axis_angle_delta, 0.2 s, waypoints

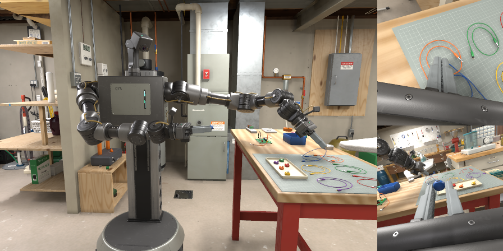R 460 406 986, 8 99 9, 100 -8 -1, 19. L 374 896 906, 45 58 -68, 79 -61 0, 1. Camera 1358 374 1144, -99 -5 -16, -5 100 0

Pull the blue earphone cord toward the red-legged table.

right position: 0.0 0.0 0.0; gripper: 0.0
left position: 0.1 3.0 1.6; rotation: 0.83 -0.56 0.00 2.5; gripper: 0.2
